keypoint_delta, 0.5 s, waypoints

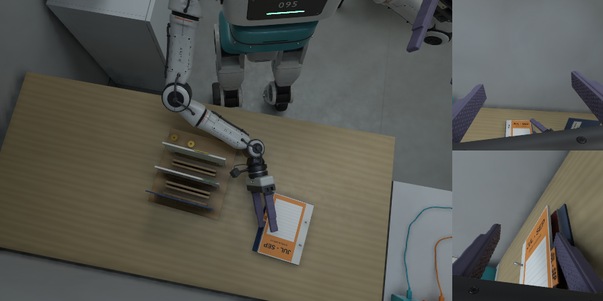R 136 1038 -55, 18 18 -97, -31 94 11, 80. L 438 587 299, -41 7 -91, -86 -37 36, 128. Base. Camera 1106, 0 98 19, 100 0 0

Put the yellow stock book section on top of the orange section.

R474443508528512513513476493 L500500500 B500500500
